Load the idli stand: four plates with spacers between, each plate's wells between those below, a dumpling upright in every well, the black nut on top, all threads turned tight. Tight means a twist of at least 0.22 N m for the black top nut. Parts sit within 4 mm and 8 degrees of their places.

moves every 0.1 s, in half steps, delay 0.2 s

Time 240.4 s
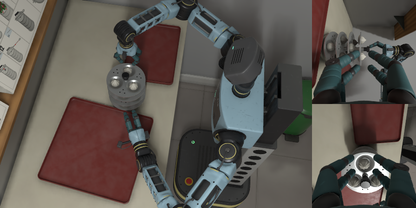C564 R476848478502600509598500479040t519472631i519528631m481528631r481472631e536806517 L479861414467500595500400500017t519517631i519484631m481484631r481516631e532829302

R501540490
R501554490
R500554493t500505500i500495500m500495500r500505500
R502548496
R502540499t500505500i500495500m500495500
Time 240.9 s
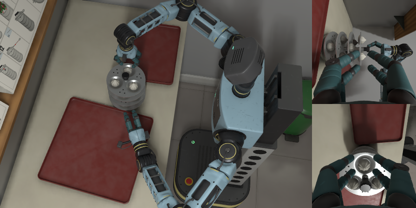C564 R476852477502600509598500479040t519472631i519528631m481528631r481472631e536808517 L480861414467500595500400500017t519517631i519484631m481484631r481516631e532829302

R503528501t500505500i500495500m500495500r500505500
R503514501t500505500i500495500m500495500r500505500
Rt500505500i500495500m500499500r500499500
Rt500505500i500495500r500499500
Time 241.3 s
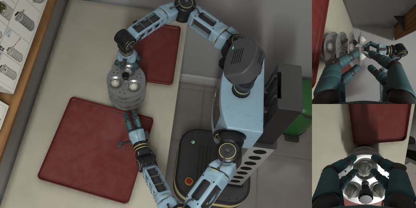C564 R476860476502600509598500479028t519478631i519522631m481523631r481477631e536811517 L480861414467500595500400500017t519517631i519484631m481484631r481516631e532829302

Rt500505500i500495500
Rt500505500i500495500
Rt500505500i500495500m500499500
Rt500505500i500495500
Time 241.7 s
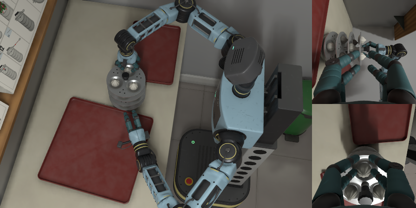C564 R476861476502600509598500479016t519484631i519516631m481523631r481476631e536811517 L480861414467500595500400500017t519517631i519484631m481484631r481516631e532829302

Rt500505500i500495500
Rt500505500i500495500
R503498501t500505500i500495500
R504498500t500504500i500495500
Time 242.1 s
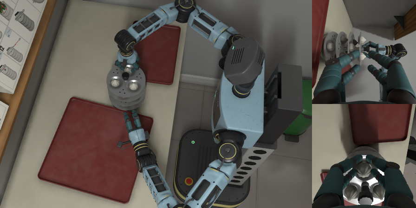C564 R476861476502600509598500479004t519491631i519511631m481523631r481476631e536811517 L480861414467500595500400500017t519517631i519484631m481484631r481516631e532829302

R507498500t500502498i500497498m500495498r500504499
R507502500t500503498i500495497m500492498r500507499
R507500500t500497499i500501498m500496499r500505499
Rt500486501i500512500m500502500r500500499
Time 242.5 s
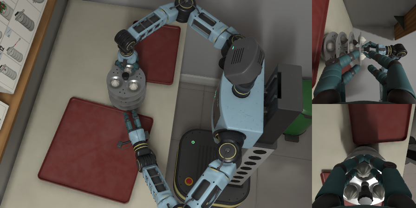C564 R476860476502600509598500479000t519494631i519508632m481523631r481476631e536811518 L479861414467500595500400500017t519517631i519484631m481484631r481516631e532829302

Rt500482501i500519501m500506501r500497500
Rt500483500i500518501m500506500r500496500
hold
hold
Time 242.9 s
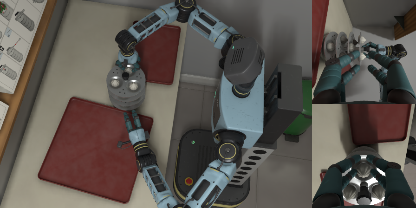C564 R477861476502600509598500479017t519483632i519516631m481523631r481475631e536811518 L480861414467500595500400500017t519517631i519484631m481484631r481516631e532829302

Rt500498500r500499500
hold
R502484503
R501456506
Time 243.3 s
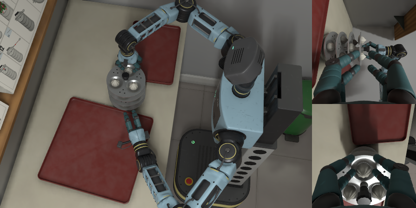C564 R477861476502600509598500479038t519473631i519527631m481527631r481473631e536811518 L480861414467500595500400500017t519517631i519484631m481484631r481516631e532829302

R499420494498500501500
R495390468496500500500
R488374435491500501500
R483374407489500502500e467430426
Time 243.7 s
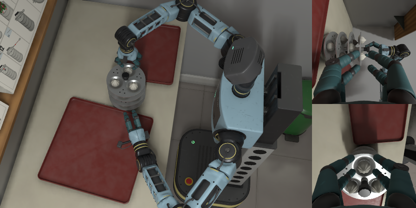C564 R477855477502600509598500479039t519473631i519528631m481527631r481472631e536809518 L479861414467500595500400500017t519517631i519484631m481484631r481516631e532829302

R481388399488500503500e471430422
R483410410490500503500
R489436436492500502500
R495464465
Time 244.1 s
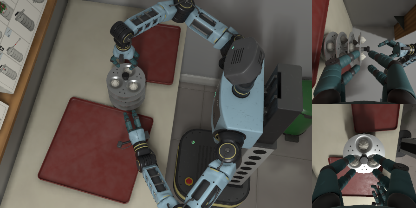C564 R474836465501600504598499479039t519473631i519528631m481528631r481472631e532800508 L479861414467500595500400500017t519517631i519484631m481484631r481516631e532829302

hold
hold
hold
hold
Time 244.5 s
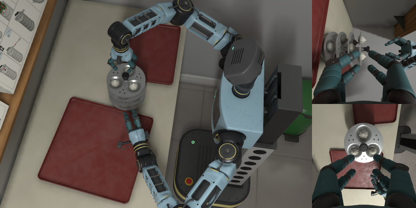C564 R472828456501600500598499479039t519473631i519528631m481528631r481472631e530795501 L479861414467500595500400500017t519517631i519484631m481484631r481516631e532829302

hold
hold
hold
hold
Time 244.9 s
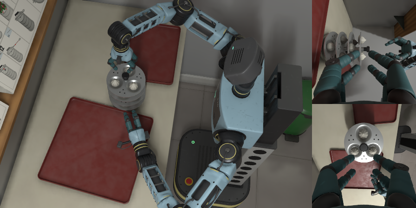C564 R472828456500600500598500479039t519473631i519528631m481528631r481472631e530795501 L480861414467500595500400500017t519517631i519484631m481484631r481516631e532829302

hold
hold
hold
hold
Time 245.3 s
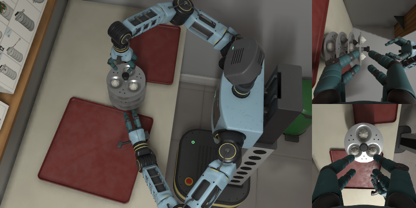C564 R472828456500600500598500479039t519473631i519528631m481528631r481472631e530795501 L479861414467500595500400500017t519517631i519484631m481484631r481516631e532829302

done
